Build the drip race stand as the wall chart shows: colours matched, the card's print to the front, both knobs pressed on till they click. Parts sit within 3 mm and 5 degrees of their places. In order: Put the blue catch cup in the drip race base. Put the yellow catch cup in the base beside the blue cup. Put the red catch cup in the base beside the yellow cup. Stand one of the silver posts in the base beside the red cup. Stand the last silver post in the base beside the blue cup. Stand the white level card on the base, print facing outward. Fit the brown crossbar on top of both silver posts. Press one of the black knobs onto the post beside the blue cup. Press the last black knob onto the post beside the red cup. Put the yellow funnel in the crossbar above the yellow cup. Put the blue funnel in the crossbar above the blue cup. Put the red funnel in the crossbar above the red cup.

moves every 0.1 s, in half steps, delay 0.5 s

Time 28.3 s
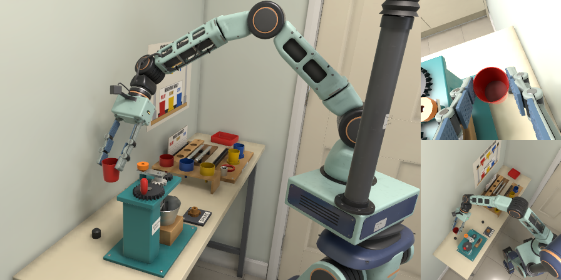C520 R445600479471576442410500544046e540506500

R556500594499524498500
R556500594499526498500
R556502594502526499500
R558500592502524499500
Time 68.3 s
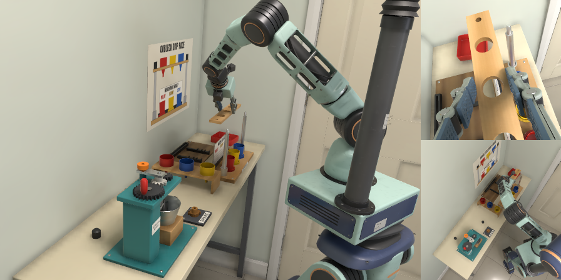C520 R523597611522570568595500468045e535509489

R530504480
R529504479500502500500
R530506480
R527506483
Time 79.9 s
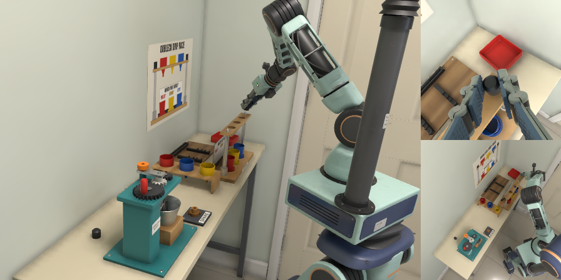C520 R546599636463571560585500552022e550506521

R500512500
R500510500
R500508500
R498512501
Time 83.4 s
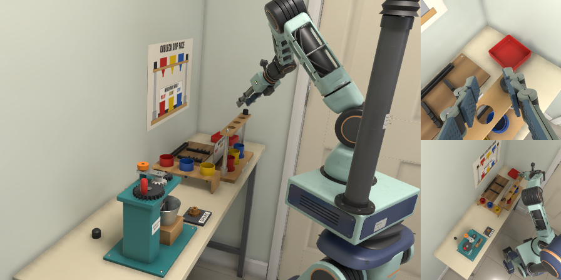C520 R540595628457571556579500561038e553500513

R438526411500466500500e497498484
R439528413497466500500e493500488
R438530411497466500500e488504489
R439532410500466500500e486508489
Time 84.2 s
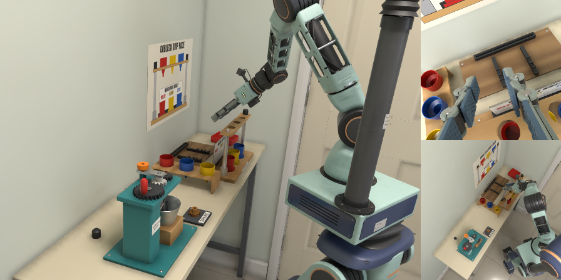C520 R514602590436571530542500591038e554495503

R438530411500466500500e473516486
R438532409500466500500e471520487
R441530412500466500500e471522487
R442530413500466500500e470524486
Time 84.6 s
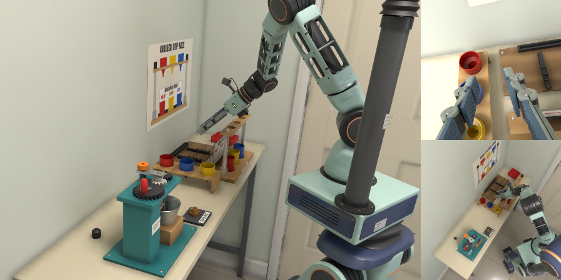C520 R499610568430571510514500599038e549498499

R441530412498466501500e469526484
R438530409498466501500e468530483
R442530413500466500500
R442530413500466500500
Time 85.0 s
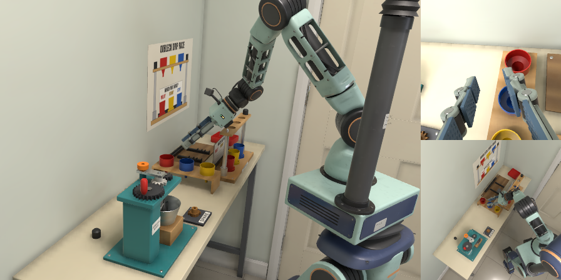C520 R487616550430571494491500600038e545501497

R439530410500466500500
R441530412500468500500
R441530412500468500500e465542477
R441530412498466501500e463548476
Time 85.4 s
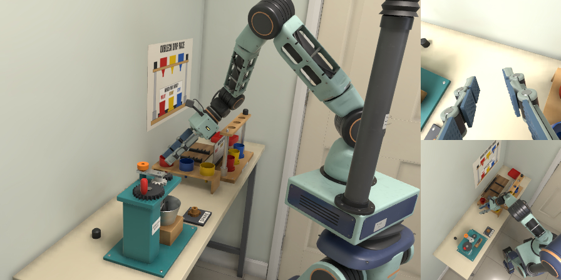C520 R473622531433571476466500594038e538507493

R442530413500466500500e465550479
R442530413500468500500e469552481
R445526421500472503500e473550483
R453524430500474503500
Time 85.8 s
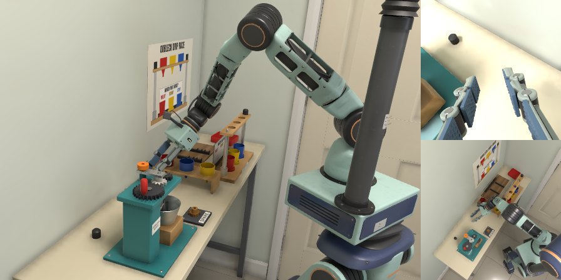C520 R459630509444571458440500580038e529517488

R459520440500478500500
R465518448500480500500
R480510470
R494502492500498503500
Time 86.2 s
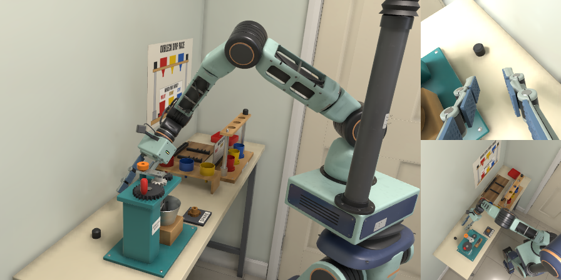C520 R447636492455571446424501564038e523525484

hold
hold
hold
hold
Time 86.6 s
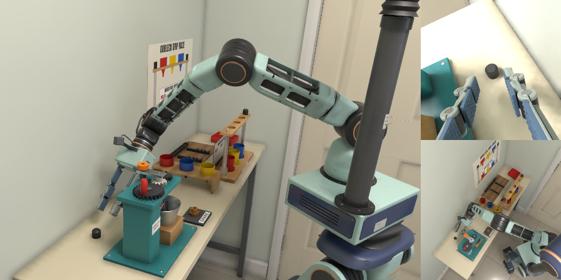C520 R438641477467571438412501548038e518537482

R493520488
R485538476
R482546471
R485540476500500500500
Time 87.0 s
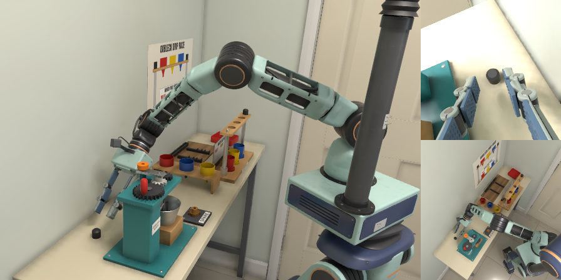C520 R437641477466571438412500548038e518536482

R490530482
R493518488500500500500
R498508494
R499502498
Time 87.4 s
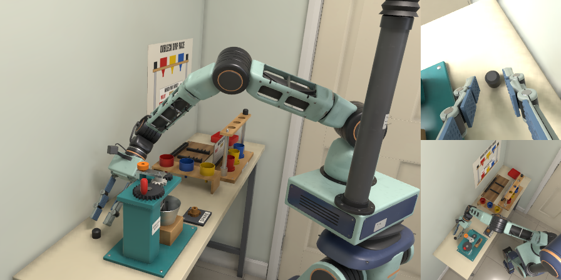C520 R435647473466571438412500548038e516542481

hold
hold
R500500500500500500462
hold
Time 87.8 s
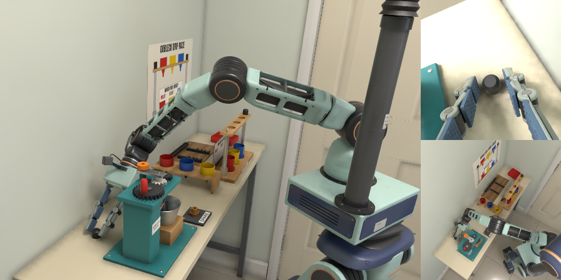C520 R433652470466571438412500548038e515545480

hold
hold
hold
hold
R500496500
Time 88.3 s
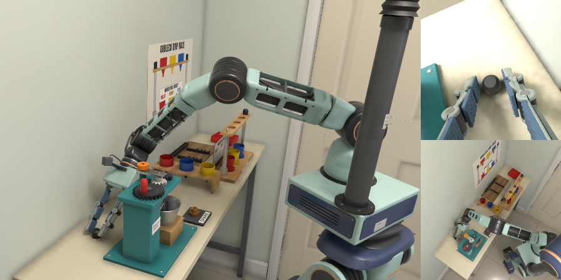C520 R433652470466571438412500548031e515546480

R501474502
R504450505500502500500
R514438520502508499500
R523436538500514500500e523438494
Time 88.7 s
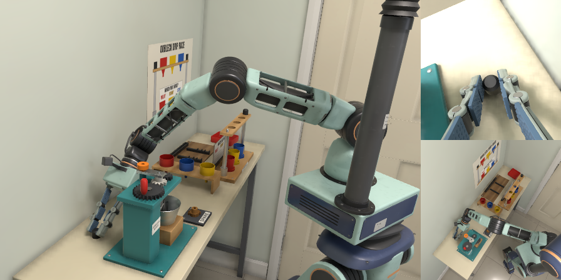C520 R433652470466571438412500548023e515546480

R534438555499518498500
R540440565499522498500
R544440573500524500500
R545440577500526500500
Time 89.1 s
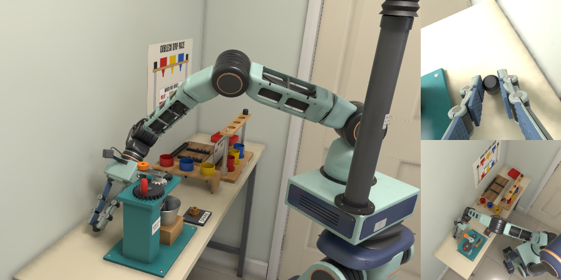C520 R434643472464571439414500551023e518537479

R546440576500526497500
R546440576500528497500
R548440574500526500500e545446505
R551440578500526500500
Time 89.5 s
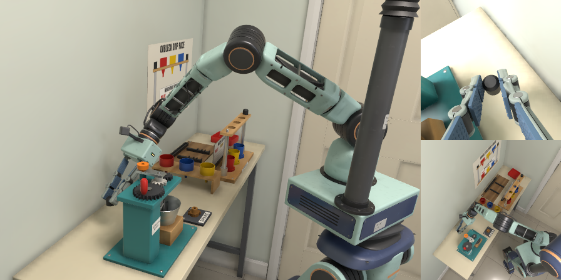C520 R442631483456571445422500563023e523526480

R552446573499526498500
R555450574499528498500
R562454576502528499500
R568462574502528499500e551460505
